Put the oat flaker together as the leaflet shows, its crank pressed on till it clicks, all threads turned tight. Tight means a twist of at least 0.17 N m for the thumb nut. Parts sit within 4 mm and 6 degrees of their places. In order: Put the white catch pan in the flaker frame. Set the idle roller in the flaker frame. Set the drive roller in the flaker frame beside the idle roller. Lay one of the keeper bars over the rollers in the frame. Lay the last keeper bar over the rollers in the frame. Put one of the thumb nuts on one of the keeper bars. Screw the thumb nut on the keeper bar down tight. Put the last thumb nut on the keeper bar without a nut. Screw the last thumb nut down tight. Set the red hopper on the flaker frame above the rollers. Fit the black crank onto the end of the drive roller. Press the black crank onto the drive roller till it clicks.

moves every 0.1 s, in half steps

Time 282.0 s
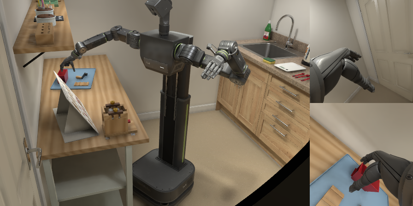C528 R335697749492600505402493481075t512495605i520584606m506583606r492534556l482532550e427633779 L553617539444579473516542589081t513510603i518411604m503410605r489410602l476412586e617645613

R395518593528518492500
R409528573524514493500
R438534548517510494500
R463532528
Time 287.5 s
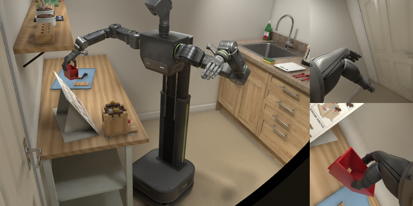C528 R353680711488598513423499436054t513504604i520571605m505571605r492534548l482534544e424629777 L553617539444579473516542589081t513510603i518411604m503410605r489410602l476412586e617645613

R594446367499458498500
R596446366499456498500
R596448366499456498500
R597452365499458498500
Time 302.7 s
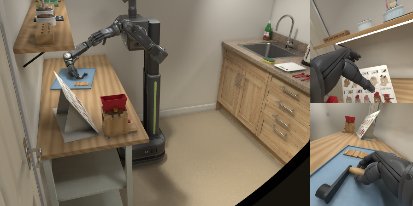C528 R344725781558580483496482402017t513523604i520552606m506553605r492534552l482533547e368669858 L413618663439579506561542567081t513510603i518411604m503410605r489410602l476412586e506645694

R501480502r500500498l500500498
R501458502
R501430502t503524491r500500498l500501498
R499400503
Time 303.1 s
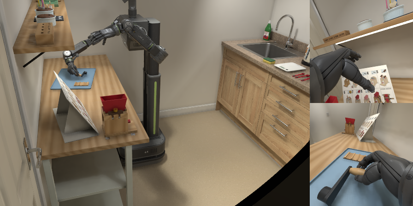C528 R344718780558580483496482402017t512523604i520552605m506553605r492534550l482534545e367667861 L413618663439579506561542567081t513510603i518411604m503410605r489410602l476412586e506645694

R499370503499500498500t505524492m499489496r500500498l500501498e475444544
R499350503e474436542
R501338502e474428537
R501334502t504524491r500501499l500501499e477428531
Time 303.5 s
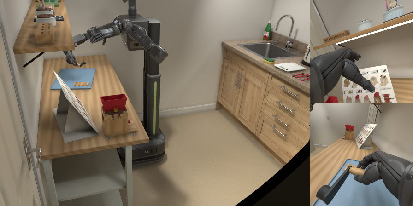C528 R344698780558580483496482402017t513522604i520552605m506553605r492534548l482535543e363658868 L413618663438579506561542567081t513510603i518411604m503410605r489410602l476412586e506645694

R504334502e480428524
R505340504e483430518
R505354504e486436511
R505378504t504525491r499501499e488446503
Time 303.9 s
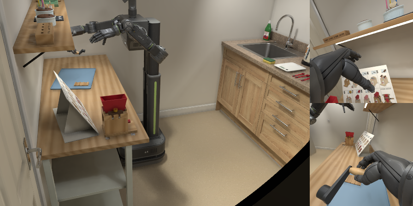C528 R344670780558580483496482402017t513522604i520552605m506553605r492535548l482536543e360647872 L413618663438579506561542567081t513510603i518411604m503410605r489410602l476412586e506645694

R503410505e491460501
R502444503
R502470503
hold
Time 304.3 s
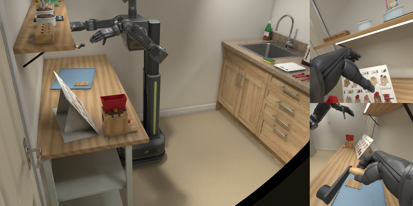C528 R344661781558579483496482402017t513522604i520552606m506553605r491535547l482536543e359641872 L413618663439579506561542567081t513510603i518411604m503410605r489410602l476412586e506645694

hold
hold
hold
B500501500
B500504500
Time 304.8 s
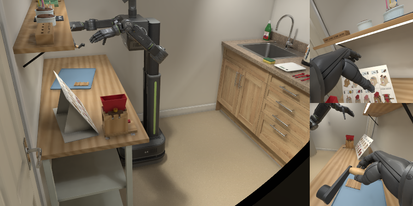C528 R344661781558579483496482402017t513522604i520552606m506553605r491535547l482536543e359641872 L413618663439579506561542567081t513510603i518411604m503410605r489410602l476412586e506645694

R501500502t505525491r500501500 B499509499
B499514499
B498518500
B498523500
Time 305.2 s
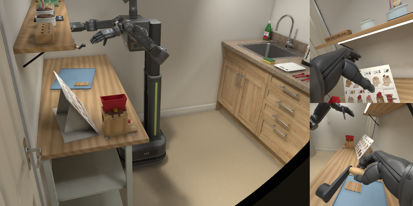C528 R346661775558579483496482402017t514522604i520552606m506553605r491536547l482536543e361641867 L415617658439579506561542567081t513510603i518411604m503410605r489410602l476412586e508645689

B498528500
B498532499
B497536499
B497540499
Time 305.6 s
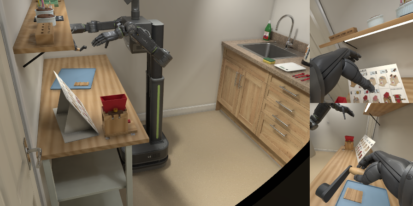C528 R352661762558579483496482402017t514522604i520552606m506552605r491536547l482536543e366641855 L420617645439579506561542567081t513510603i518411604m503410605r489410602l476412586e513645677

B497544499
B496547499
B496551499
B495554500
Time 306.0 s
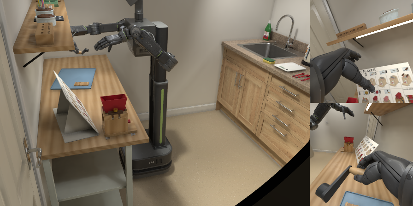C528 R359661744558579483496482402017t514522604i520552606m506552605r491536547l482536543e374641837 L427617626439579506561542567081t513510603i518411604m503410605r489410602l476412586e520645658

B495557499
B495559499
B496562499
B495564499
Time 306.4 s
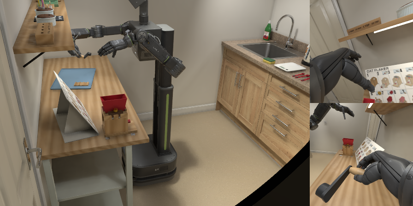C528 R369661721558579482495482402017t514522604i520552606m506552605r491536547l482536543e383641815 L437617603439579507561542567081t513510603i518411604m503410605r489410602l476412586e529645635

B495566499
B494567499
B495568499
B495568499
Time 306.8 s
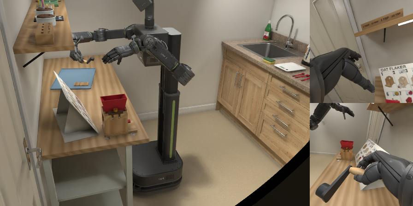C528 R380661695558579482495482402017t514522604i520552606m506552605r491536547l482536543e394641789 L447618577439579507561542567081t513510603i518411604m503410605r489410602l476412586e540645609

B495569499
B494569499
B494569498
B495569498
